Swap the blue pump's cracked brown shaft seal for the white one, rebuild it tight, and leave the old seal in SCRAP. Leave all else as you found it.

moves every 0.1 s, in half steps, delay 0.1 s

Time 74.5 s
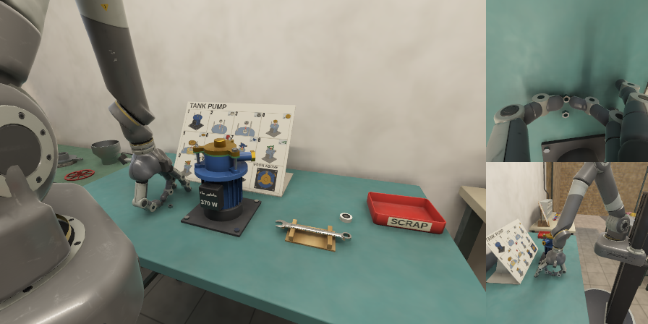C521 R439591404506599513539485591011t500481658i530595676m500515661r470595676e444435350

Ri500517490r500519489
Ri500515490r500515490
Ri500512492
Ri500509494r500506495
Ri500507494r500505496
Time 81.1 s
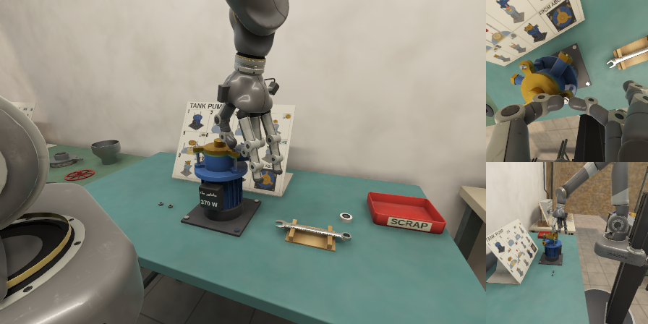C521 R498543383482597519577525442006t500483658i530604672m500512659r470606671e459419308

R500502500517410483500t500507496i500492504
R500502500517410483500m500492496r500495503
R500502500517410483500r500495502
R501502498517410483500i500498501
R501502498515410481500
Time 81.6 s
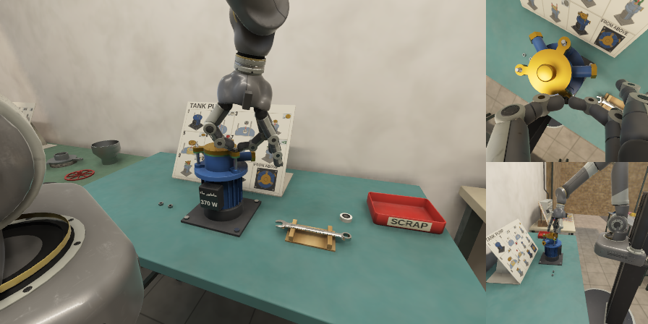C521 R498543383482596519597514519006t500483658i530596676m500512660r470598675e459419307

R503502500515408481500r500497501
R503502500517408483500
R503502500517410483500
R503502500517410483500
R502502501517410483500
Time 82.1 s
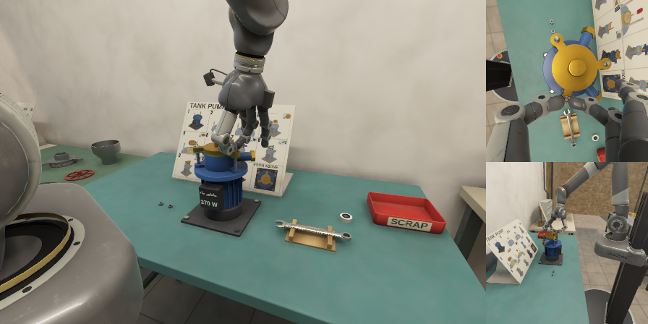C521 R498542383482597519546491588006t500484657i530595676m500513660r470595676e460419307

R502502501517410483500
R502502501517408483500
R500502500517408483500
R500502500517410483500
R500502500517410483500
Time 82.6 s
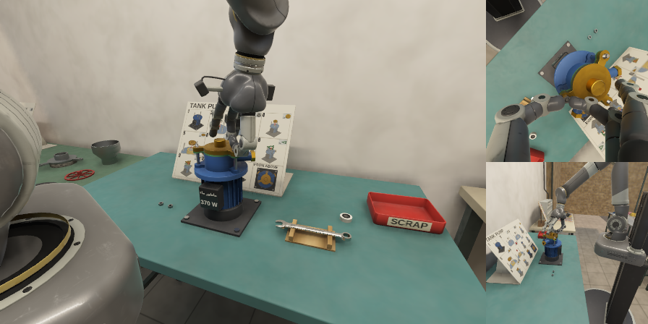C521 R498542383482597519451474583006t500484657i530595676m500513661r470595676e460419306

R500502500517410483500
R500502500515412481500t500505498i500499500m500490494
R500502500512438486500
R500502500505474496500
hold
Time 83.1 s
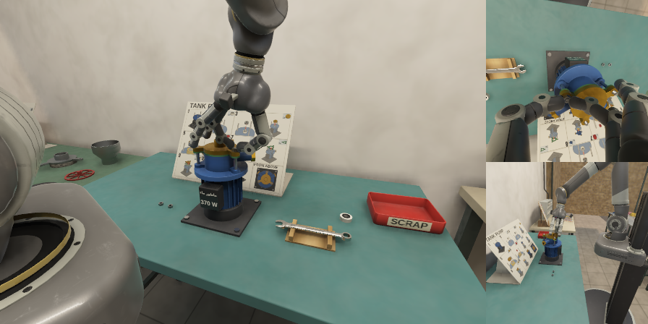C521 R497542383482597519409476534006t500484657i530594676m500513661r470595676e460419306

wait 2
Rt500502499m500496498
R500502500500502500500t500499500m500501500
R500502500500506500500t500498500m500502500
R500502500495524504500t500496500m500503500
R500500500491546509500t500498500m500503500
R502500501488568514500i500506497m500503500r500505497
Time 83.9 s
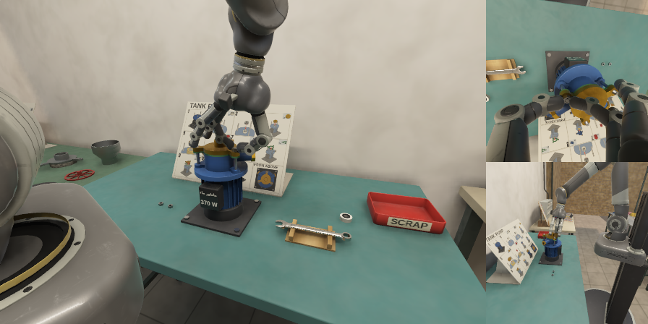C521 R497543383482597519414475545010t500482657i530594676m500515660r470595676e460419306

R502500501484584516500t500499500i500518491r500517491
R500500500483590517500i500520489m500501500r500520488
R500500500483590517500i500519488r500517490
R500500500483590517500i500513490r500513491
R502500501483590517500t500500501i500510492r500510493
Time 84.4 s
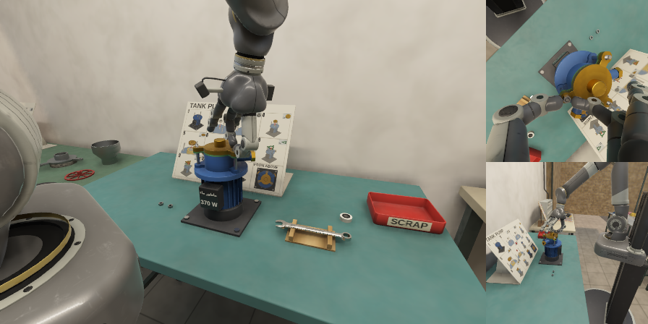C521 R498543383482597519480478595013t500481657i530616664m500517660r470616664e460419307

R502500501485590519500r500506495
R501500498485592519500i500503497r500503497
R501500498483592517500i500501499r500502498
R500500500483590517500i500501499r500504497
R500500500483590517500i500504496
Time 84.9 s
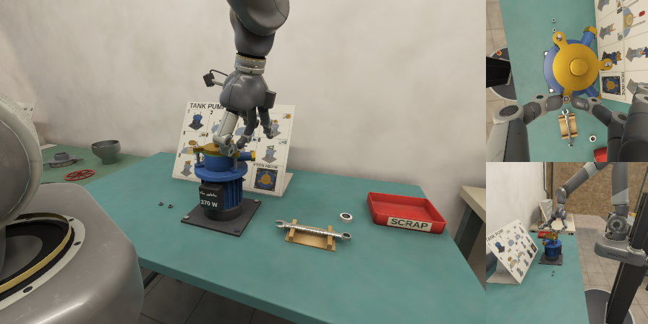C521 R498543383482597519558495581013t500481658i530622659m500517660r470621660e460419307

R501500498483590517500i500503497r500502498
R501500498483590517500i500503497r500501499
R498500499485590519500
R498500499486590517500
R500500497483590517500
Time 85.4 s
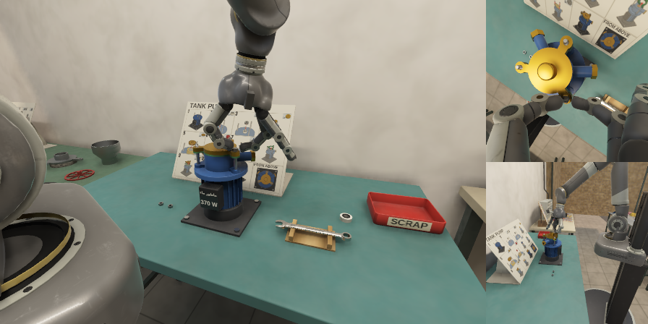C521 R498543383482597519598518505013t500481658i530622659m500517660r470625657e460419308

R501500498483590517500
R502500501483590517500
R498500499483590517500
R498500499483590517500
R498500499483590517500
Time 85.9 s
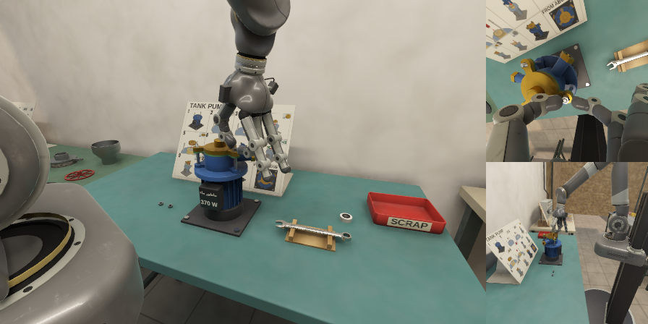C521 R498543382482597519561526425013t500481658i530622659m500517660r470625657e459419308

R500500500483590517500
R499500502483590517500
R497500500483590517500
R498500499483590517500
R500500500483590517500
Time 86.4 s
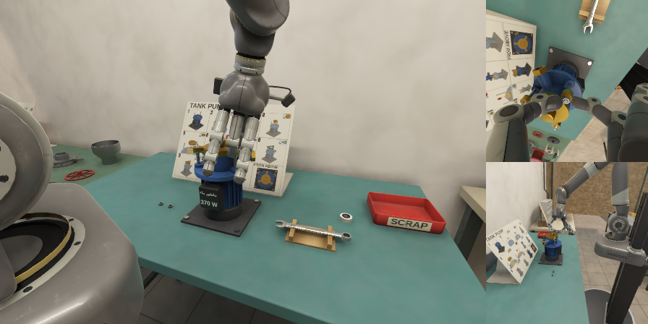C521 R498543382482597519476514404013t500481658i530622659m500517660r470625657e458419308

R499500502484590516500
R499500502488562511500
R500498500495524504500
hold
hold
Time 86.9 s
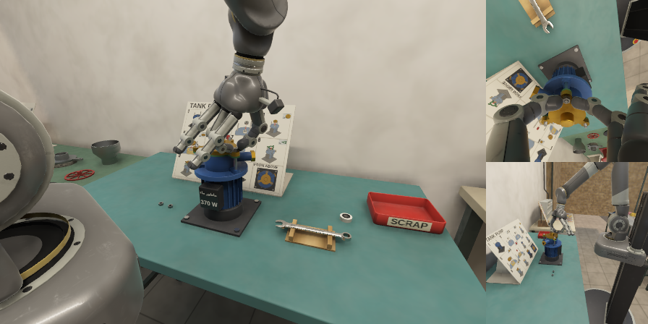C521 R498543383482597519422498437013t500481658i530622659m500517660r470625657e458419308

Rt500502500i500503498m500498500
Rt500505500m500494500
hold
R500500500500496500500t500505500m500494500
R500500500505478496500t500500499m500497498r500499501
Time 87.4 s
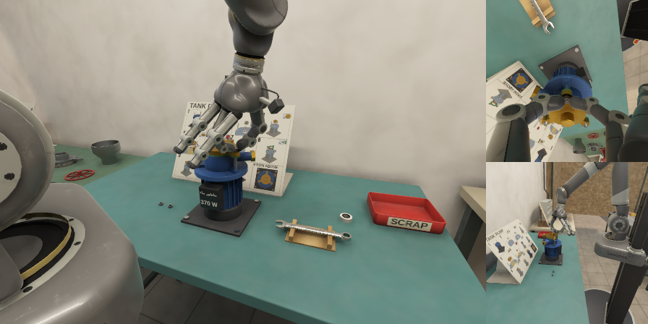C521 R498543383482597519423498436007t500484659i530624657m500514661r470625657e458419308

R500502500509456491500t500502497i500496504m500495496r500495504
R501502498512432486500i500493506r500493506
R500502500516416484500t500504498i500493506m500494497r500492506
R500500500517410483500i500495504r500492506
R501500498517410483500t500505498i500494505m500494498r500492506
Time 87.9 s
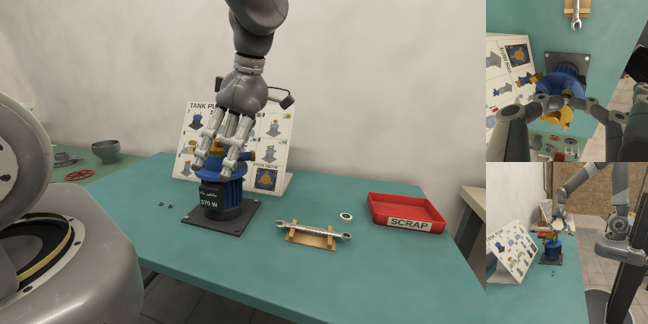C521 R498543382482597519481515403006t500483658i530618663m500513659r470616664e458419308

R502500501517410483500t500506497i500493505m500493497r500492505
R502502501517410483500r500492505
R500502500517410483500t500507496m500492497r500492505
R500502500515408481500i500494504r500493504
R500502500515408481500i500492505m500491496r500492504
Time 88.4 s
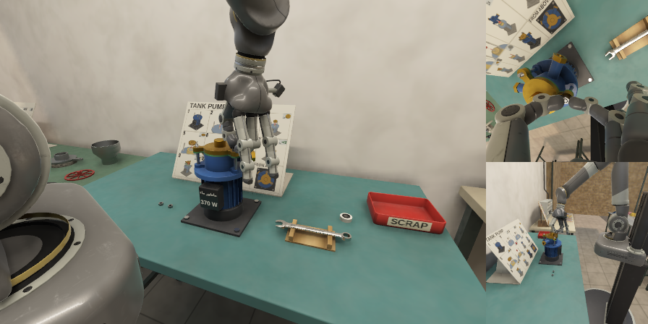C521 R498543383482597519558526423006t500483658i530611668m500512660r470605671e459419308

R501502498517410483500i500492505r500492504
R501502498517410483500
R501502498517410483500i500496502r500496502
R501502498517410483500
R501502498515410481500
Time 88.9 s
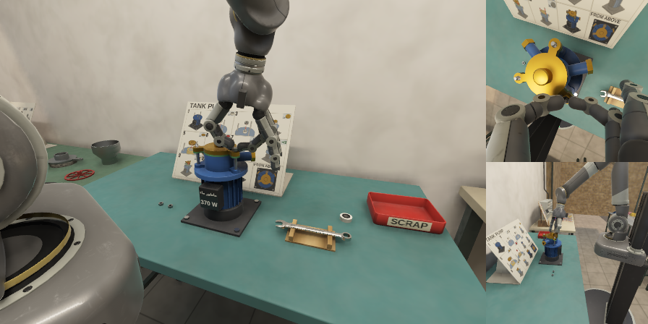C521 R498542383482596519598518501006t500483658i530601674m500512660r470596675e459419307

R501502498515408481500t500507496i500497501r500498501
R503502500517408483500
R503502500517410483500i500497501
R503502500517410483500i500496501
R503504500517410483500
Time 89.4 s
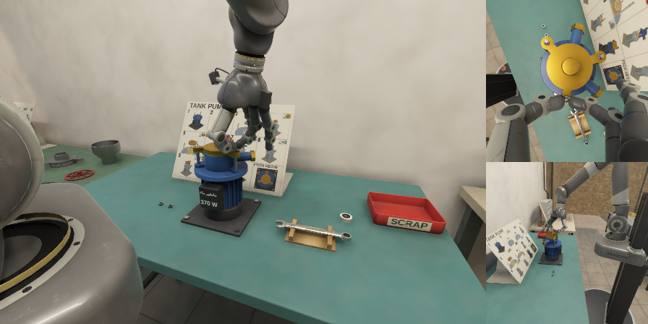C521 R498542383482597519561496579005t500484658i530597675m500513660r470595676e459419307

R502504501517410483500
R502502501517408483500
R502502501515410481500
R502502501515410481500
R502502501517410483500
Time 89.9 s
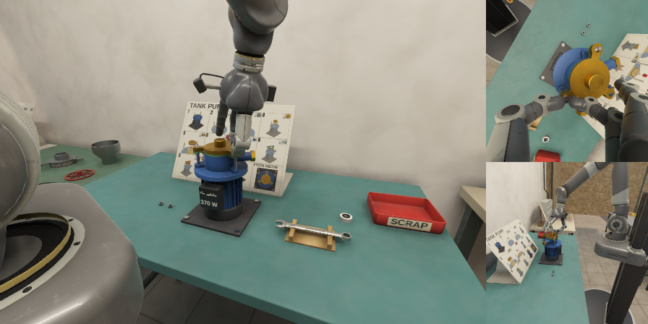C521 R497542383482597518467477591005t500484657i530594676m500513661r470594676e460419307

R500502500517410483500
R500502500517408483500
R500502500517410483500
R500502500511438488500
R500502500503476495500
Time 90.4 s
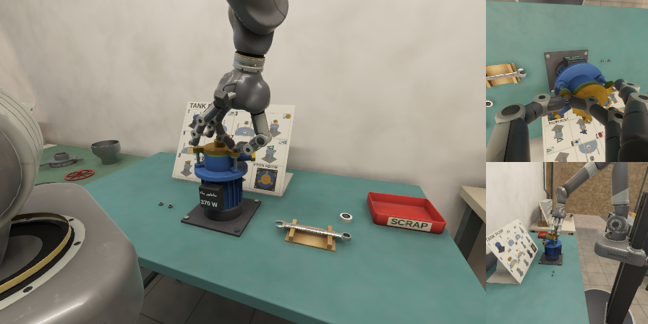C521 R497542383482597519411476538005t500484657i530594676m500513661r470594676e460419306

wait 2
Rt500504498m500493496
Rt500501499m500498499
Rt500499500m500501500
R500502500499506502500t500497500m500503500
R500502500497524505500t500496500m500504500
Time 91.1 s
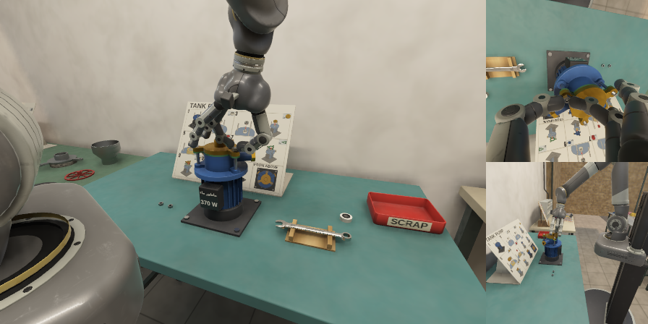C521 R497542383482597519409477534006t500484657i530594676m500513661r470594676e460419306

R500502500491544509500t500498500
R500500500488566514500t500499500i500512494r500513494
R502500501484584516500i500517491r500520489
R502500501483590517500i500521488r500519489
R502500501483590517500t500500501i500515490r500514490
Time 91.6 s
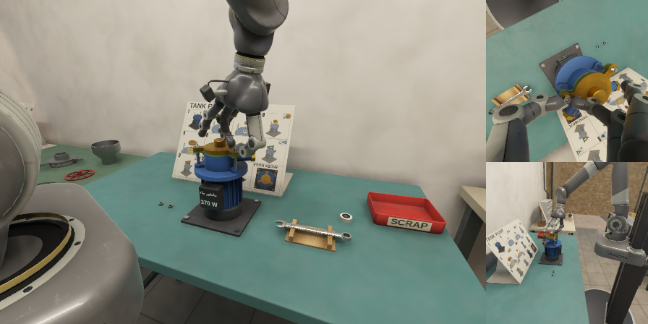C521 R498543383482597519455475586013t500481657i530610668m500517661r470612667e460419307

R500500500483590517500i500512492r500512491
R500500500483592517500i500509493m500500499r500509493
R501500498483592517500i500506495r500506495
R501500498483590517500
R501500498484590516500i500504496
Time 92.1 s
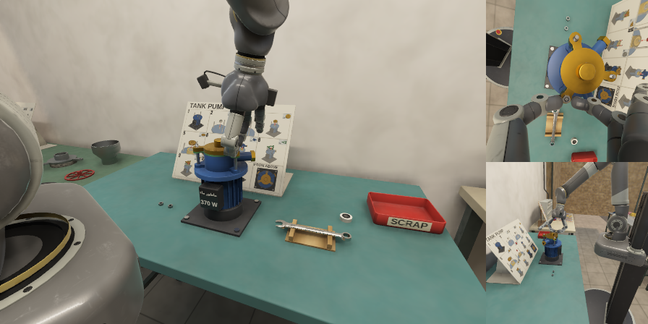C521 R498543383482597518542491590013t500481658i530621660m500517660r470624658e460419307

R500500500486590517500
R500500500485590519500
R500500500483590517500i500503497
R501500498483590517500i500503497
R501500498483590517500
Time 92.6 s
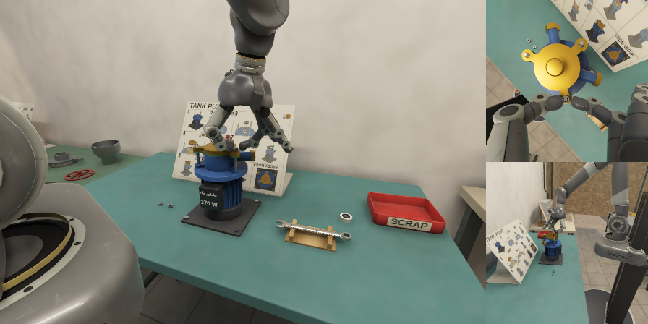C521 R498543383482597519596513523013t500481658i530621660m500517660r470624657e459419308

R500500500483590517500i500503497
R500500500483590517500
R498500499483590517500
R500500497484590516500i500503497
R500500500484590516500
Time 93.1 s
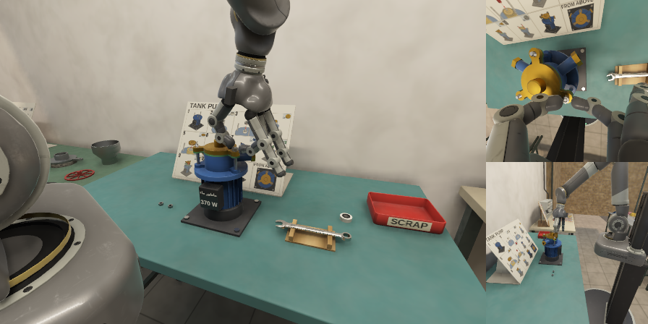C521 R498543383482597518580525446013t500481658i530620662m500517660r470624657e459419308

R500500500485590519500i500503497
R500500500485590519500i500503497
R498500499483590517500i500503497
R497500500483592517500i500503497
R499500502483590517500
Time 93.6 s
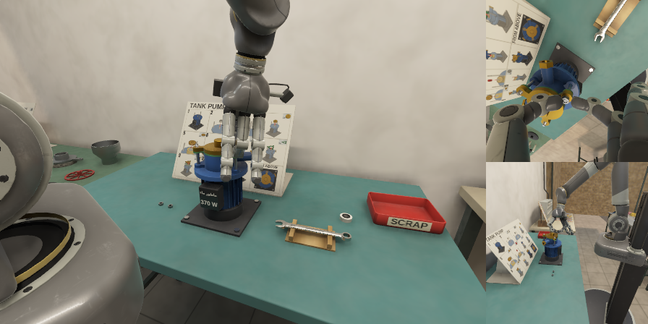C521 R498543382482597519493518402013t500481658i530616664m500517660r470624657e458419308

R500500500483590517500i500505496
R500498500483590517500
R497498500483588517500
R500500500489562512500i500505496
R500500500495524504500i500505496
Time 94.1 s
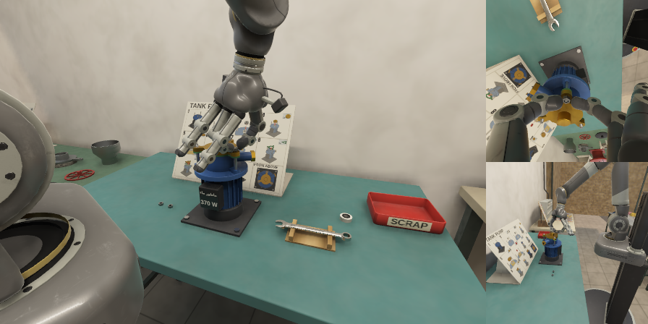C521 R497542383482597519426499433013t500481658i530621661m500517660r470624657e458419308

hold
R500500500500500500500
hold
Rt500502500m500499500
Rt500505500m500495500
hold
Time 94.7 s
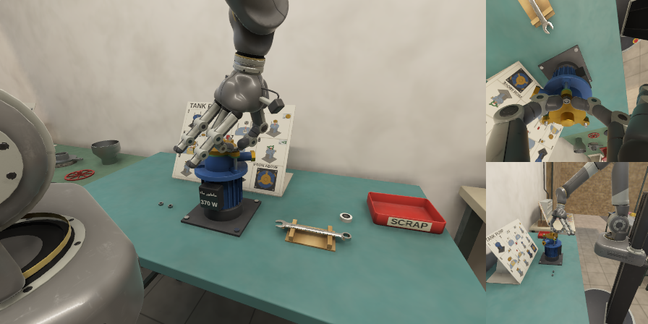C521 R498543382482597519422498437011t500482658i530625657m500517660r470624657e458419308

Rt500500499m500495500
R498500499500498500500t500500499m500499499
R500500500502482497500t500503498i500496503m500496497r500498501
R500500500507462493500i500494505r500496503
R500502500512440489500i500493506r500495504
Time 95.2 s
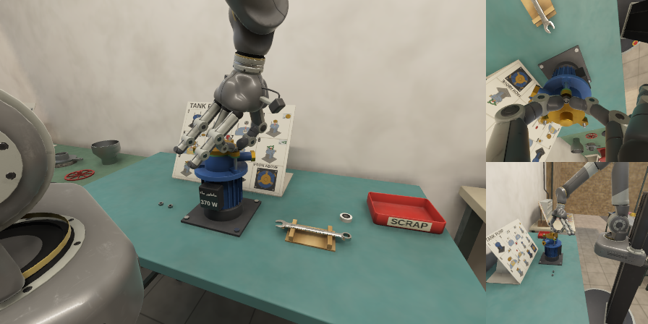C521 R498542382482597518429500429006t500483658i530622659m500513659r470622660e458419308

R500502500516420484500i500493506r500498501
R500502500517412483500i500492506m500496499r500501500
R500502500517410483500t500504498m500495499r500501499
R500502500515410481500t500505497i500495504m500495498r500500499
R500502500515410481500i500494504m500494498r500496503
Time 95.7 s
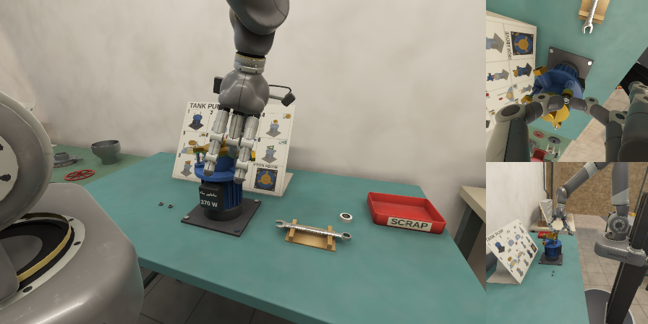C521 R498542383482597519502520402006t500483658i530612667m500513659r470615665e458419308

R501502498517408483500t500506496m500493497r500492505
R501502498517408483500i500497502m500492497r500492505
R501502498517410483500t500507496i500496502r500493505
R501500498517410483500i500495503r500492505
R501502498517410483500
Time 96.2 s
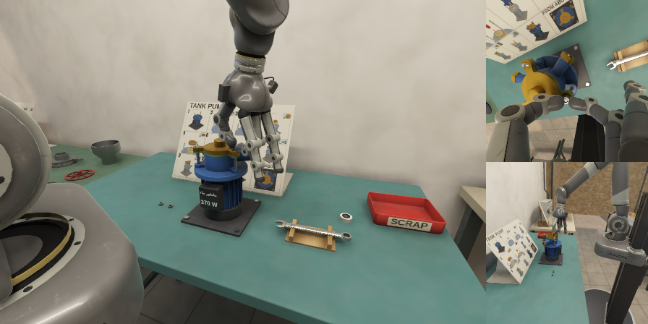C521 R498542383482597519580525445006t500483658i530606671m500512659r470606671e459419308

R501502498517410483500i500495502r500498501
R501502498515410481500r500499500
R501502498515410481500i500497502r500499500
R501502498517408483500i500495502r500498501
R503502500517408483500r500496501
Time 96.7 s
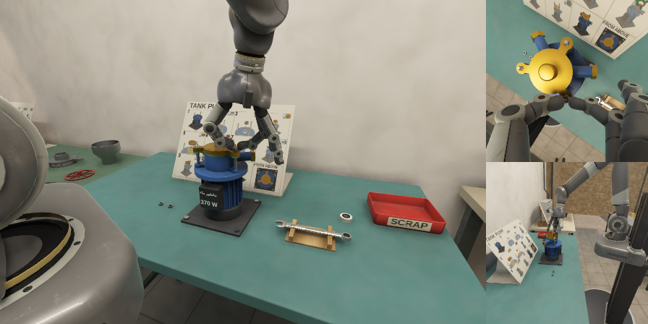C521 R498542383482597519594511531006t500484658i530600674m500513660r470600674e459419307

R503502500517410483500t500506497i500498501
R503502500517410483500i500499500r500497501
R503502500517410483500r500497501
R502502501517410483500
R502502501515410481500
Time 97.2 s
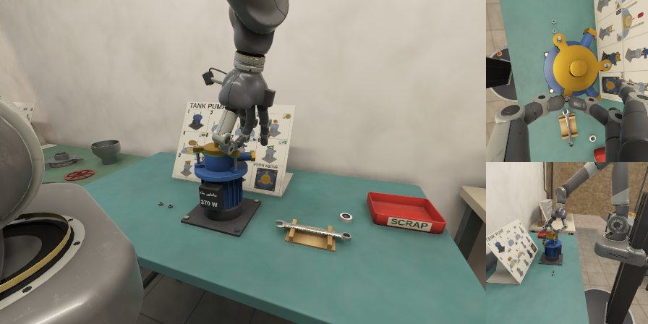C521 R498542383482597519543490590006t500484657i530595676m500513660r470596675e459419307

R502502501515410481500
R502502501517410483500
R500502500517408483500
R500502500517408483500
R500502500517410483500m500491494
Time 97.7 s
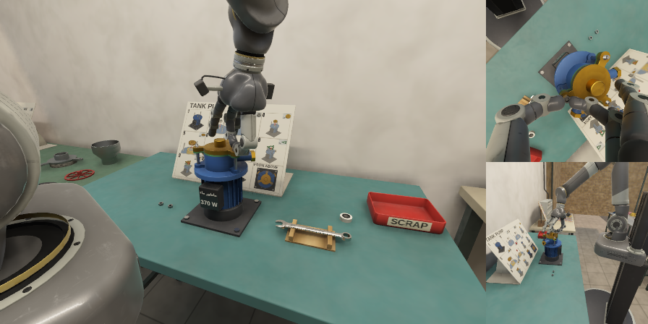C521 R497542383482597519447475581006t500484657i530595676m500513661r470594676e460419306

R500502500517410483500
R500502500513428485500
R500502500507464493500
hold
hold
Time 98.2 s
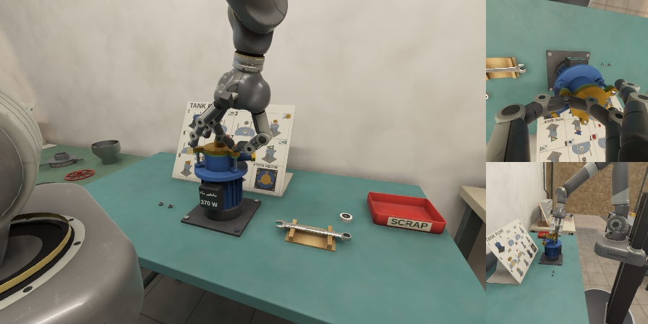C521 R497542383482597519409477533006t500484657i530595676m500514660r470594676e460419306

Rt500504498m500492495
Rt500502499m500497498
Rt500499500m500501500
R500502500499506502500t500498500m500502500
R500502500495524504500t500497500m500503500
R500500500491544509500t500497500
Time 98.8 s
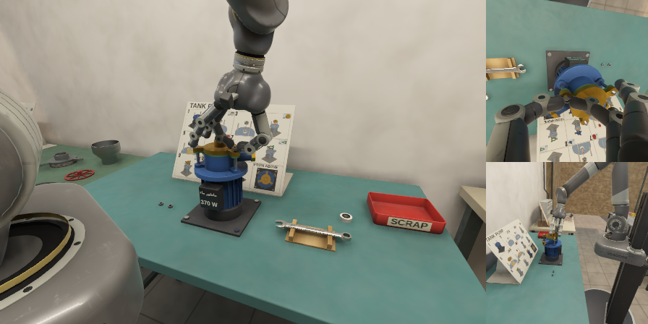C521 R497542383482597519410476538008t500483657i530595676m500515660r470594676e460419306

R500500500488568514500i500504498m500502500r500504498
R502500501484586516500i500515492r500517491
R502500501483592517500i500517491r500520489
R502498501482594519500t500500501i500520487r500516490
R502500501482594519500i500516489r500515489
